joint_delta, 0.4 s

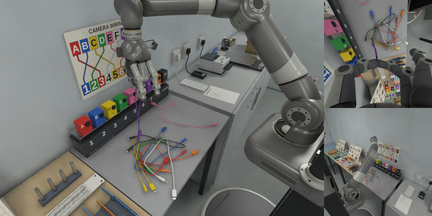R joints 1 43 65 70 -65 108 -153, 543 369 1184, -10 8 -99, -99 7 10, 0, tips 0 -12 158, 30 94 176, 0 6 160, -30 95 176. Torso joints 773. Base. Camera 1 725 1558, 59 -54 -60, -67 -75 1

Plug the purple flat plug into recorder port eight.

R494500472422473574424501t500510494i500500500m500484490r500500500
